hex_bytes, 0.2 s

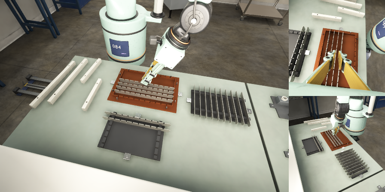R 23 500 485, -41 91 8, 21 0 98, 13. Camera 581, 2 79 61, 100 -3 0

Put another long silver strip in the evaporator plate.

8135F57C1800800800ED1
